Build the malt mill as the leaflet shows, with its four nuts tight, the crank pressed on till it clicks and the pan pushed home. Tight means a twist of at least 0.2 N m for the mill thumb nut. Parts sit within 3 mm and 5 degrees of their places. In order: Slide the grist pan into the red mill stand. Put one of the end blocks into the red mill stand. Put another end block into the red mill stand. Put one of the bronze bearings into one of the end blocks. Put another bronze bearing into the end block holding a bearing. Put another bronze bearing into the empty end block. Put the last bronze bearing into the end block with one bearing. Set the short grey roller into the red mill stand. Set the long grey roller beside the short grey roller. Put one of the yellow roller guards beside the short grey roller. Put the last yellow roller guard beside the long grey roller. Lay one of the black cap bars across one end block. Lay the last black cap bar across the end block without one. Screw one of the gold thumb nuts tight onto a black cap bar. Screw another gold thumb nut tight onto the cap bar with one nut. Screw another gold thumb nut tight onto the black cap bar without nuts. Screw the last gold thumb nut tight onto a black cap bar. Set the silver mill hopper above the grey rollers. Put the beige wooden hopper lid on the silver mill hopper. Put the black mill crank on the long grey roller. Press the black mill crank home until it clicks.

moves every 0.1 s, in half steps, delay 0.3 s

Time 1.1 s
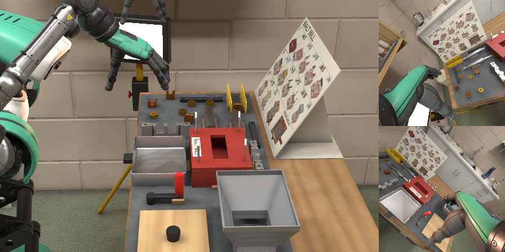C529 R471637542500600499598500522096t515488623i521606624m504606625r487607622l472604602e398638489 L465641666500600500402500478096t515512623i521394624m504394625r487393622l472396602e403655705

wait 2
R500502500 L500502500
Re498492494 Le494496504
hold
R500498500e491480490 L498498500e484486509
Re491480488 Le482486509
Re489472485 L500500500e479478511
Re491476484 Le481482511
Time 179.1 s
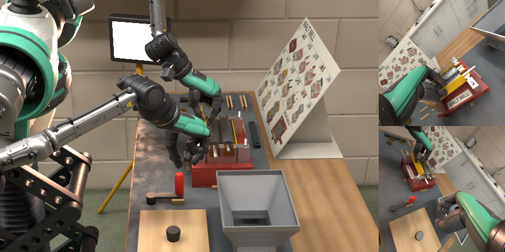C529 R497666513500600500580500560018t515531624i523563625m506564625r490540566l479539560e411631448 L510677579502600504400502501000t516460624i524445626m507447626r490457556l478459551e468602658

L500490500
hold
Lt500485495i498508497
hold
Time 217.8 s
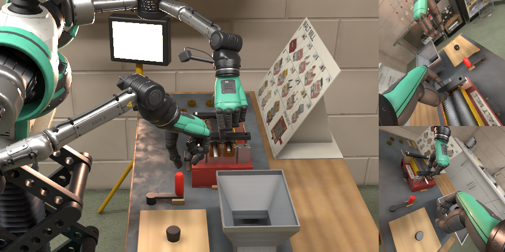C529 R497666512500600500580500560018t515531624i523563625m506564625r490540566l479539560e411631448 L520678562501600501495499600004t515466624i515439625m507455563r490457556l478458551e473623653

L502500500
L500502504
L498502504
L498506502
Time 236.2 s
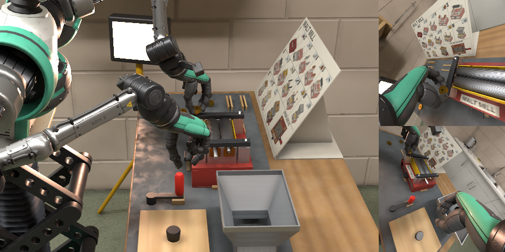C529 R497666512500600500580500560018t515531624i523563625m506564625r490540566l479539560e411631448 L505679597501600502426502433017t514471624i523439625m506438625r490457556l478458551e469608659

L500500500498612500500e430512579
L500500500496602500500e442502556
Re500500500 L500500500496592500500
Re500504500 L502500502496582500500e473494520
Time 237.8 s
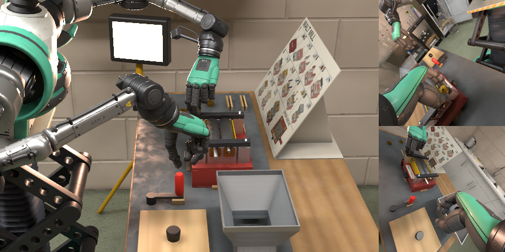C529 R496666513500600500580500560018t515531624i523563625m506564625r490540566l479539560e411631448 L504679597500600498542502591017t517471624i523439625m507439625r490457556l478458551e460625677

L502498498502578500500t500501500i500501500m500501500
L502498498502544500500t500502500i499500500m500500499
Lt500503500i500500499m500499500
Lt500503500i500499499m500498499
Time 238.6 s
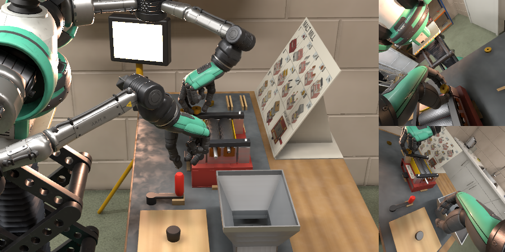C529 R497666512500600500580500560018t515531624i523563625m506564625r490540566l479539560e411631448 L505679597500600497599501513023t517473624i524434625m506436625r490457556l478458551e472625655

L498498502500472500500l501500503e493496522
L500498502500442500500m500501500r500499503l500499503
L500500502500410500500r500500502l500500502
L500500500498386502500e450502591
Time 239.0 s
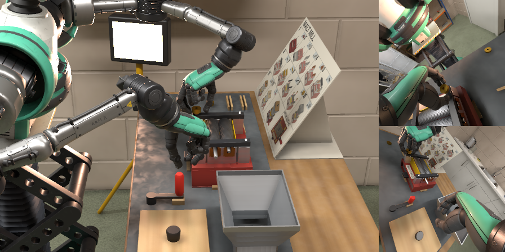C529 R497666512500600500580500560018t515531624i523563625m506564625r490540566l479539560e411631448 L505679596500600498599501514032t516476624i524430625m506430625r490459561l478460555e472625655

L498498502498376502500
L498496502498374502500r500501501l501500501e430488591
L498498500498376502500l501500501
L498498498498382502500e434470564
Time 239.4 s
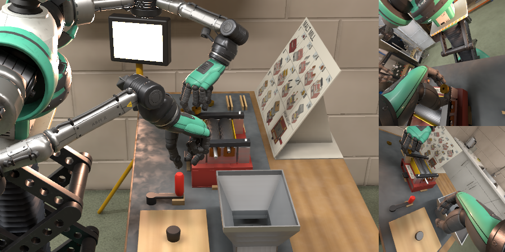C529 R497666512500600500580500560018t515531624i523563625m506564625r490540566l479539560e411631448 L505679597501600499576500565031t515476624i524430625m506430625r490459565l478460558e467625668

L498498498498396502500e449458543
L500498500496408502500
L500500500498416502500
L498500500500420502500
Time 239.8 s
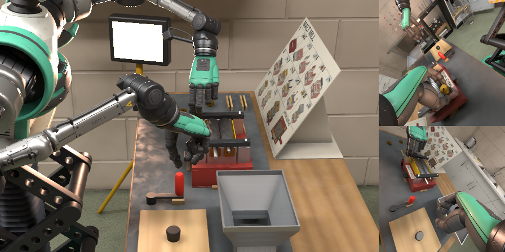C529 R497666513500600500580500560018t515531624i523563625m506564625r490540566l479539560e411631448 L505679597501600499499501600031t515476624i524430625m506431625r490460566l479460559e454621684

L496498498500420502500e496504504
L498498498500416500500e506538500
L500500500502404502500e525550486
L502498500502390502500
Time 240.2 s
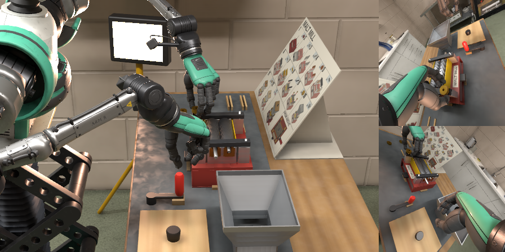C529 R497666513500600500580500560018t515531624i523563625m506564625r490540566l479539560e411631448 L505679597500600498442501581031t515476624i524430625m506431625r490460566l479460559e448614688

L502500498502380502500
L502500498502376500500t500498500i500502500m500502500e580502417
L500500498502374502500t500495500i500505500m500505500
L500498500504376502500i500505500e573498397
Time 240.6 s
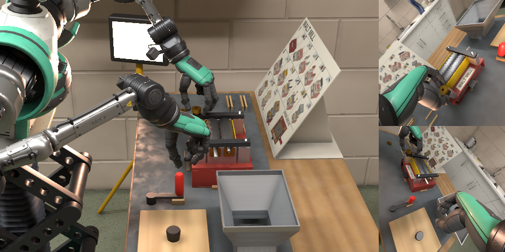C529 R497666513500600500580500560018t515531624i523563625m506564625r490540566l479539560e411631448 L505679597499600498404500528031t515476624i524430625m506431625r490460566l479460559e452621685

L498500500504396504500t500496500i500505500m500505500e554478411
L498498500504422504500t500499500i500505500m500505500e535456430
L498498500502456502500t500501500i500505500m500501500
L498498500502482502500i500505500m500500499
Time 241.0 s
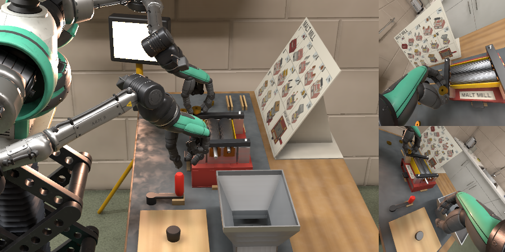C529 R497666512500600500580500560018t515531624i523563625m506564625r490540566l479539560e411631448 L505679597501600496417498444023t515473624i524435625m506435625r490460566l479460559e467622668

Lt501492498i499503499m500505498
L498500500500502502500t501485496i499506497m499509497r500500497l500500498e500492496
L498500500500522500500t501485496i499506497e491476513
L498500500500548498500t501484496i499508497m500509497r500500497l501500497
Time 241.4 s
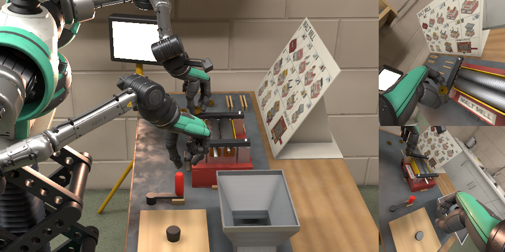C529 R497666512500600500580500560018t515531624i523563625m506564625r490540566l479539560e411631448 L505679597501600497443498418021t515473624i524439626m506435626r490460566l479460559e471617658

L498500502500582498500r500500497
L498500502500608498500t500484495l501499498
L498500502500622498500t500482495i498507498m499511496r500500497l500500498
L500500502498624498500t500479493i498508497m499511495l500500498
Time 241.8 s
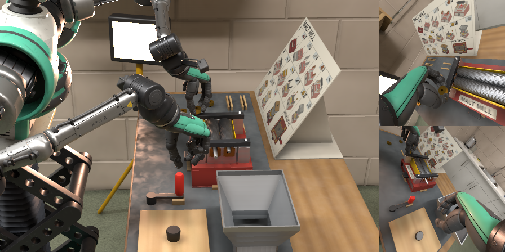C529 R497666512500600500580500560018t515531624i523563625m506564625r490540566l479539560e411631448 L505679596500600498431499428017t516471624i524440625m506437625r490460563l479460557e469614661

L500500502498618498500m499512495r500499497l500500498e424510583
L500500504498610496500l500499498
L502500504498600496500r500499498l500499498e451500541
L504500504496590498500
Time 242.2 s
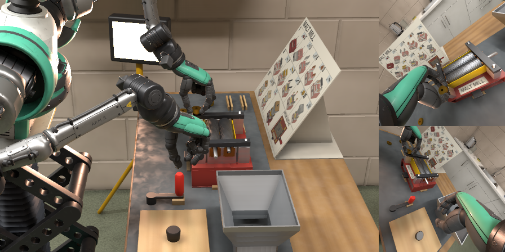C529 R497666512500600500580500560018t515531624i523563625m506564625r490540566l479539560e411631448 L505679596499600498400499500016t516470624i524441625m506437625r490460560l479460554e458614679

L506498502496584498500r500499498l500499498
L506498502496580498500
L506498502498580496500t498479492m501511495r500499499
L508498501498582496500
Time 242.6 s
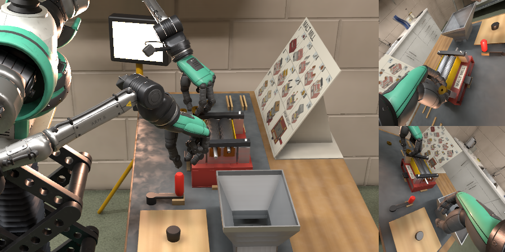C529 R497666512500600500580500560018t515531624i523563625m506564625r490540566l479539560e411631448 L504679596500600499425500566016t517470624i524441625m505437625r490459558l478459552e448615688

L508498501498590498500r500498500
L506498500498604498500
L506498498498616498500
L506498498498622498500t496479493e574520421
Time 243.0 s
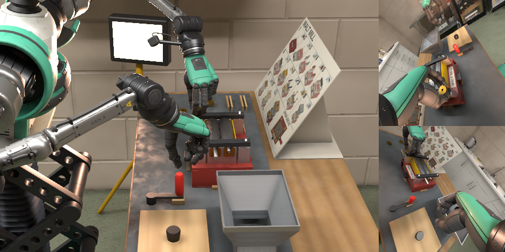C529 R496666513500600500580500560018t515531624i523563625m506564625r490540566l479539560e411631448 L504679597501600499473501596016t517471624i524440625m506438625r490458556l478458551e450619687

L506498496498624498500
L504498496500626498500e567502400
L504498496500618498500t498488496i498506498m500507497
L504498496500594498500t500498500i500501500m500501500
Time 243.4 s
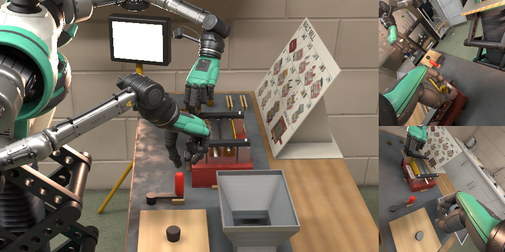C529 R497666513500600500580500560018t515531624i523563625m506564625r490540566l479539560e411631448 L504679597501600498548501588016t517470624i524439625m506438625r490457556l478458551e461625676

L502498496500564500500t501501500i500499500m500499500e524492447
L502498496502532500500t500502500
L502498498502512500500t500502500i499499500m500498500
Lt500503500i499499500m500498500
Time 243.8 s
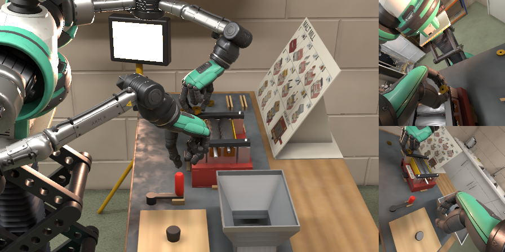C529 R497666513500600500580500560018t515531624i523563625m506564625r490540566l479539560e411631448 L505679597501600497596500527017t516470624i525438625m507436625r490457556l478458551e471626659

L500500500t500504500i499495499m500495499r500502502l500501502
Lt499504500i499495499r500502504l500501503
Li499495500m500497500r500503504l501502506
L500498500500484500500i500498500r500501506l500501504
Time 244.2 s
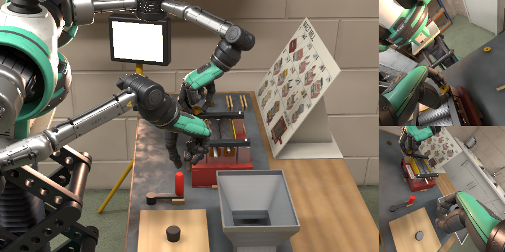C529 R497666512500600500580500560018t515531624i523563625m506564625r490540566l479539560e411631448 L505679597500600497599500512023t516472624i525435626m507434626r490457556l478458551e472624655

L500498500500460500500i500500501l500500502
L498500502500428502500i500501500r500500504l500500502
L498500502500400502500e461502577
L500500502500382502500r500500502
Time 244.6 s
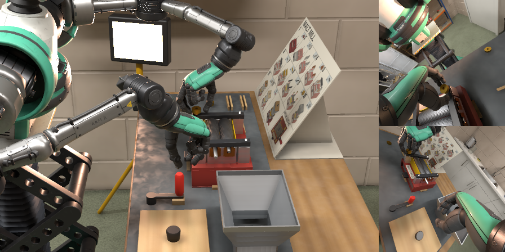C529 R497666512500600500580500560018t515531624i523563625m506564625r490540566l479539560e411631448 L505679596500600498599500516031t516476624i524429625m507430625r490460561l478460556e472624655

L500498502498374502500l500500502e433492596
L498498500498376504500
L498498500498378502500l501500501e431478573
L498498500498388502500l501501501e438464558
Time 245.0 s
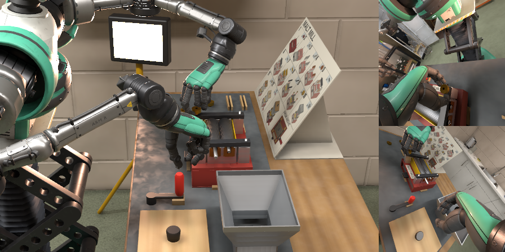C529 R497666513500600500580500560018t515531624i523563625m506564625r490540566l479539560e411631448 L505679597501600499570500572031t516476624i524430625m507430625r490460565l478460558e465625669

L498498500498402502500
L498498500498412502500
L498500498498416500500
L498498498500420500500
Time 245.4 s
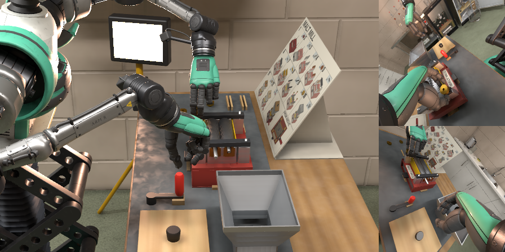C529 R497666513500600500580500560018t515531624i523563625m506564625r490540566l479539560e411631448 L505679597500600499492501600031t516476624i524430625m507430625r490460566l479461559e453621685

L498500498500420502500e500512502
L498500500500412502500e512546495
L500500500502398502500
L502500500502384502500
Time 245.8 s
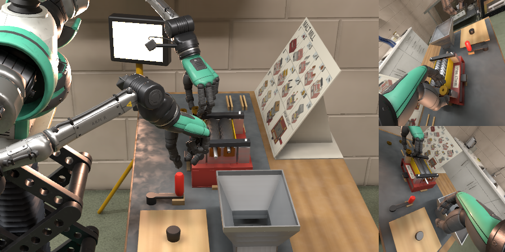C529 R497666513500600500580500560018t515531624i523563625m506564625r490540566l479539560e411631448 L505679597500600498437502578031t516476624i524430625m507430625r490460566l479461560e448615688

L504498498502378502500
L502500498502374502500t499497500i500504500m500504500
L500500500504374502500m500505500e579510399
L498500500504384504500t500497500i500504500m500505500e565482402
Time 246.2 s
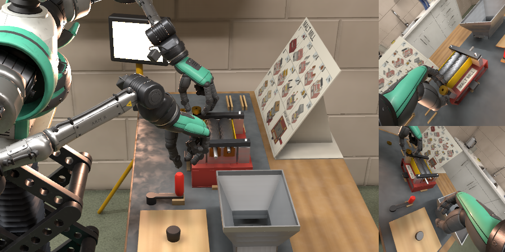C529 R497666513500600500580500560018t515531624i523563625m506564625r490540566l479539560e411631448 L505679597500600497402500519031t516476624i524430625m507430625r490460566l479461560e454621684

L498498500504406504500t500500501i500504500m500505500e546456417
L498498502504434502500t500502500i500504500m500505500e526460444
L498498502502466502500i500504500m500501500
Lt500502500i500504500
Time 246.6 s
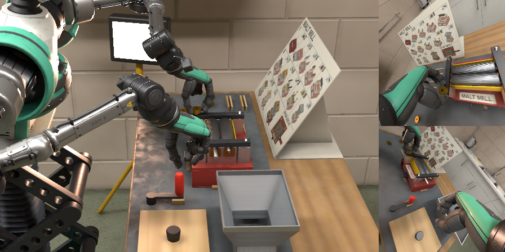C529 R497666512500600500580500560018t515531624i523563625m506564625r490540566l479539560e411631448 L505679597501600496421498438024t515474624i524434625m507434625r490460566l479461560e468622666

Li500504500
L498500500502510500500i500505500
L498500498502532500500t501495499i500502499m499504498l500500499
L498500500500562500500t501487497i499505498m499507497r500500497l500500498
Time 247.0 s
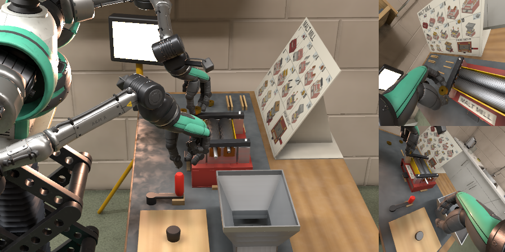C529 R497666512500600500580500560018t515531624i523563625m506564625r490540566l479539560e411631448 L505679597501600497443498418023t515475624i524439625m507435626r490460566l479461560e471617658

L498500500498592498500t502480494i498508496m499510496l501500497e459486571
L498500500498614498500t502480494i498510496m500511496r500500497
L498498500498624498500r500500497l501499497e427496595
L498498502498624496500t501481494i498510497
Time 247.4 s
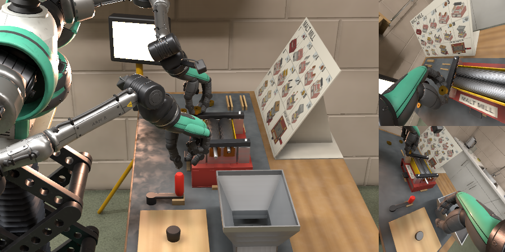C529 R497666512500600500580500560018t515531624i523563625m506564625r490540566l479539560e411631448 L505679597500600498427499432018t515472624i524440625m506437625r490460565l479461559e469616662

L498498502498616496500t500481494r500500497l500500498
L498498502498608496500r499500497l500500498e442506550
L500500502498598498500
L502498502496588498500r500499497l500499498
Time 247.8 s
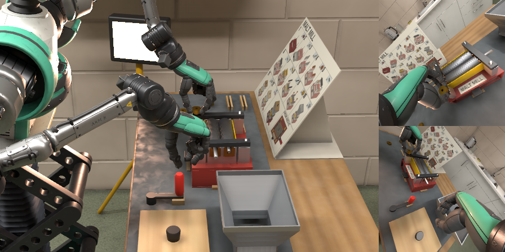C529 R497666513500600500580500560018t515531624i523563625m506564625r490540566l479539560e411631448 L505679596499600498400499508016t516471624i524441625m506439625r491460561l480460555e456615680

L502498502496582498500
L504498502498580496500
L504498502498582496500t499481494r499499499l500499499
L506498502498584498500
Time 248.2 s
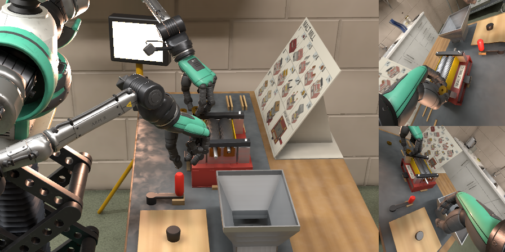C529 R497666512500600500580500560018t515531624i523563625m506564625r490540566l479539560e411631448 L504679596499600499429500570016t516471623i524441625m506438625r490460558l479460553e448616688

L506498502498596498500
L506498500498608498500t498481494r500499499l500499499
L506498500498618498500e567522432
L506498498498624498500
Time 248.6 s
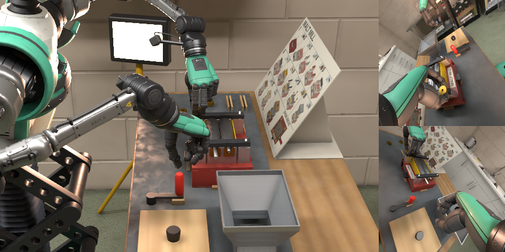C529 R496666512500600500580500560018t515531624i523563625m506564625r490540566l479539560e411631448 L504679597500600499479501598016t517471624i524441625m506439625r490459557l478459552e451620687

L506498498498626498500e571504405
L506498496500626498500t498484495i498510497r500499500
L506498496500608498500t499493498i499504498m500504498
L506498496500584498500t500501500i500500499m500501500r500501500e533494432
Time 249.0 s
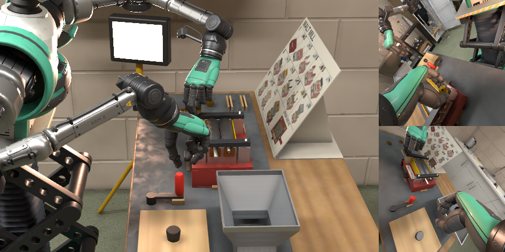C529 R496666513500600500580500560018t515531624i523563625m506564625r490540566l479539560e411631448 L504679597501600498556501583016t517470624i524440625m506438625r490458556l478458551e462625674

L504498496500550498500i500499500m500499500r500501500
L502498496500522498500t499502500m500499500
L502498498502506500500t499502500i499500500m500498500
Lt499504500i499499499m500497499
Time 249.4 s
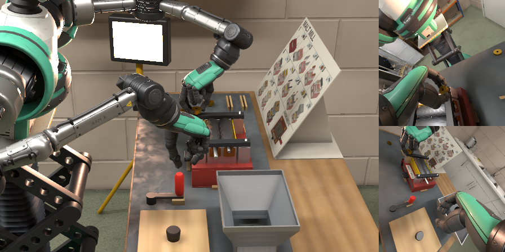C529 R497666513500600500580500560018t515531624i523563625m506564625r490540566l479539560e412631448 L505679597500600497597500523018t518470623i524438626m507437626r490457556l478458551e471625658

L500500500500500500500t499505501i499494499m500495500r500500503l500502504
L500500500t498503501i499494499r500501503l500501503
Lm500497500r500501507l501502505
L500500500500482500500i500499500l500500503
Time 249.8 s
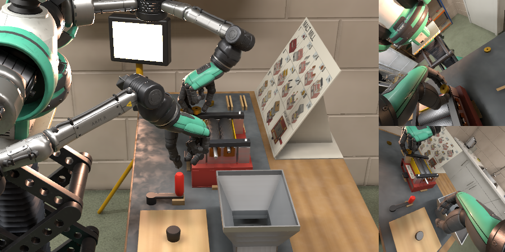C529 R497666513500600500580500560018t515531624i523563625m506564625r490540566l479539560e411631448 L505679597500600498599500513024t517474624i524435626m507435626r490458556l478458551e473625655

L500500500500458502500l500500503
L500500500500426502500r500500502l500500502e474502554
L498498500500398502500r500500502
L498498502500380502500i500501500e443496594
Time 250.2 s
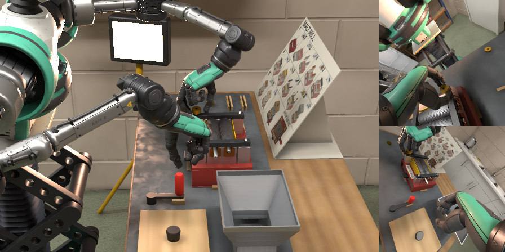C529 R497666512500600500580500560018t515531624i523563625m506564625r490540566l479539560e411631448 L505679596501600497599500517032t515477625i523429625m507430625r490459563l478460556e472625656

L498498502498374504500r500500502l501500501
L500498502498376502500e428486587
L498498500498378502500
L498498500498388502500l500501501e440464554
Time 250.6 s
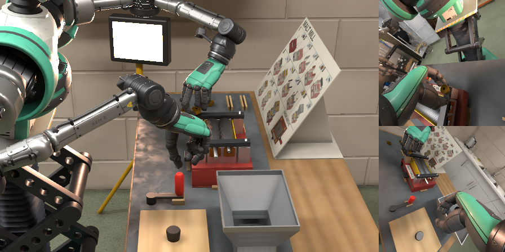C529 R497666512500600500580500560018t515531624i523563625m506564625r490540566l479539560e411631448 L505679597501600499568500573031t515477625i523430625m507430625r490459565l478460558e465625670

L498498500498404502500
L498498498498414500500
L498500498500418500500
L498500498500420502500
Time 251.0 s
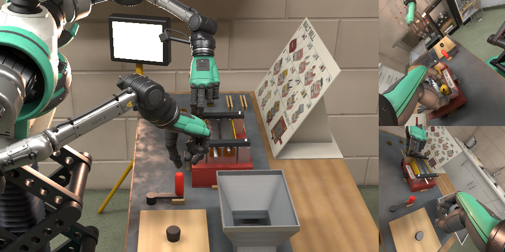C529 R497666513500600500580500560018t515531624i523563625m506564625r490540566l479539560e411631448 L505679597500600499490501599031t515477625i523430625m507430625r490459566l479460559e452621685

L498500500500420502500e500518502
L498500500500410502500e515550493
L500500500502396502500
L502498500502384502500
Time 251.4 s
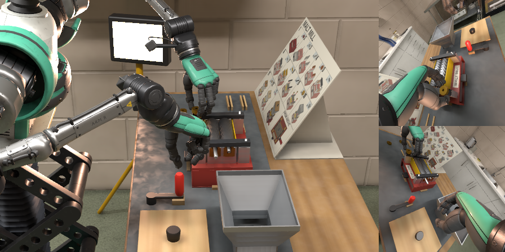C529 R497666513500600500580500560018t515531624i523563625m506564625r490540566l479539560e411631448 L505679597500600498436501577031t515477625i523431625m507430625r490459566l479461560e448615688

L504496498502378500500
L502500498502374502500t500494500i500504500m500505500
L500500500504374502500e577506401
L498500500504384504500t500494500i500504500m500505500e563476404
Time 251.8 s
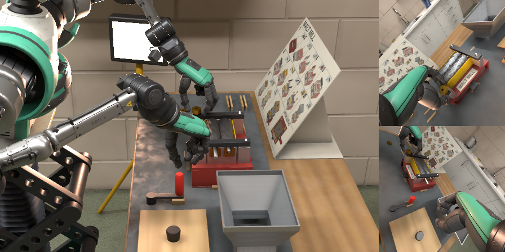C529 R497666513500600500580500560018t515531624i523563625m506564625r490540566l479539560e411631448 L505679597499600497402500517031t515477625i523431625m507430625r490459566l479461560e454622684

L498498500504408504500t500497500i500504500m500505500e544452421
L498498500504438502500t500500499i500504500m500501500
L498498502504470502500i500505500
L498500500i500505500
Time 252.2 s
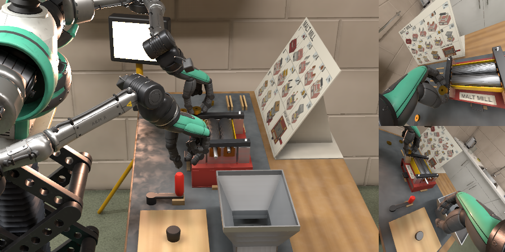C529 R497666512500600500580500560018t515531624i523563625m506564625r490540566l479539560e411631448 L505679597501600496423498437022t515472625i523434625m507434625r490459566l479461560e468622665

Lt501491498i500503499m499505498r500500499
L498500500500512500500t501483496i499505498m499509497r500500497l501500497
L498500500500534500500t501482495i499506497e488486523
L500500500500564500500m500508497r500500497
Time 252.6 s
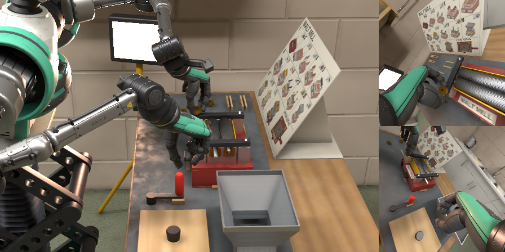C529 R497666512500600500580500560018t515531624i523563625m506564625r490540566l479539560e411631448 L505679597501600498443498418021t515473624i524438626m507435626r490459566l479461560e471618658

L500500502500596498500i499507497m500509496r500500497l501500497e457482573
L500500502498616498500t501482494i498508497m500510496r500500497
L498500502498624498500t501479493m500511496r500500497e425496597
L500498502498622496500t501478493i498508498r500500497l500500498
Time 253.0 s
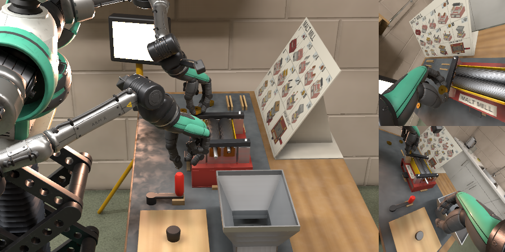C529 R497666512500600500580500560018t515531624i523563625m506564625r490540566l479539560e411631448 L505679596500600498426499433017t516469624i524439625m506436625r490460563l479461557e469616663

L500498502498614496500
L502500502498606496500t500478492r500499497l500499498e442506552
L502500502498596498500
L504498502496588498500
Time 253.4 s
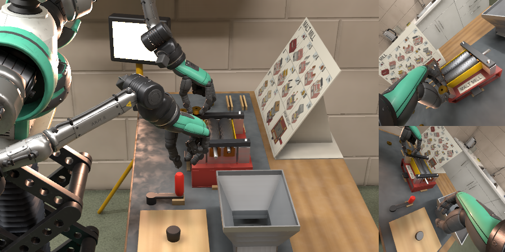C529 R497666513500600500580500560018t515531624i523563625m506564625r490540566l479539560e411631448 L505679596499600499401500510016t516470624i523439625m506437625r491460560l479461554e456615681

L506498502496584498500i499509497r499499499l500499499
L506498500496582498500
L506498500498582498500
L508498501498586498500t498478493i498508497r500499499l500499500
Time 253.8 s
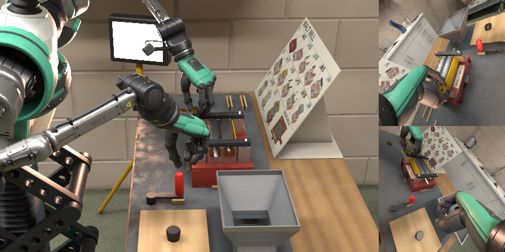C529 R496666513500600500580500560018t515531624i523563625m506564625r490540566l479539560e411631448 L504679597500600499430500572016t516469624i523439625m506437625r491459557l479460552e448616688

L508500499498598498500
L508500499498612498500
L506498496498620498500e569520427
L506500496498624498500
